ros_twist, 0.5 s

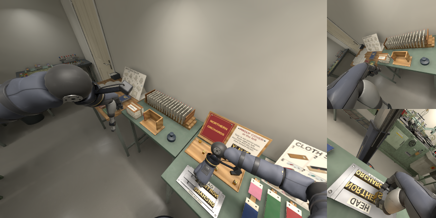R 314 -239 927, 4 -5 -100, -62 78 -6, 6, tips 15 32 124, 15 62 125, 7 45 63, -10 43 55, -22 42 51. L 458 144 1320, 0 0 -100, -100 0 0, 96, tips 15 12 123, 21 -106 124, 4 -106 125, -13 -107 122, -28 -104 102. Base. Camera 135 -8 1617, 76 -7 -65, -10 -100 0

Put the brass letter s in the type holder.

right_twist: {linear: {x: -0.016, y: 0.091, z: -0.033}, angular: {x: -0.11, y: -0.10, z: 0.11}}
right_gripper: {position: 0.000}
right_thumb: {thumb_x: 0.000, thumb_y: 0.000, thumb_z: 0.000}
right_index: {index_x: 0.000, index_y: 0.000, index_z: 0.000}
right_middle: {middle_x: 0.000, middle_y: 0.000, middle_z: 0.000}
right_ring: {ring_x: 0.000, ring_y: 0.000, ring_z: 0.000}
right_little: {little_x: 0.000, little_y: 0.000, little_z: 0.000}
left_twist: {linear: {x: 0.000, y: 0.000, z: 0.000}, angular: {x: 0.00, y: 0.00, z: 0.00}}
left_gripper: {position: 0.096}
left_thumb: {thumb_x: 0.000, thumb_y: 0.000, thumb_z: 0.000}
left_index: {index_x: 0.000, index_y: 0.000, index_z: 0.000}
left_middle: {middle_x: 0.000, middle_y: 0.000, middle_z: 0.000}
left_ring: {ring_x: 0.000, ring_y: 0.000, ring_z: 0.000}
left_little: {little_x: 0.000, little_y: 0.000, little_z: 0.000}
cmd_vel: {linear: {x: 0.000, y: 0.000}, angular: {z: 0.000}}
